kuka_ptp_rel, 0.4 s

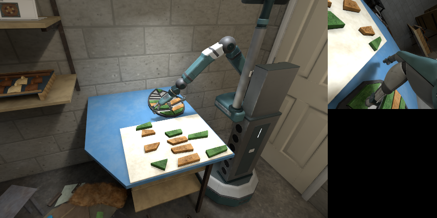R joints -79 35 104 1 -18, 172 594 59, 19 3 -98, -5 100 2, 96, tips 15 -19 119, 21 109 123, 4 113 122. Torso joints 567. Base. Camera -756 914 711, 79 -28 -54, -32 -95 2

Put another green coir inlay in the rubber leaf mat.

PTP_REL {A1 -9.97, A2 -0.89, A3 1.45, A4 0.23, A5 3.65}
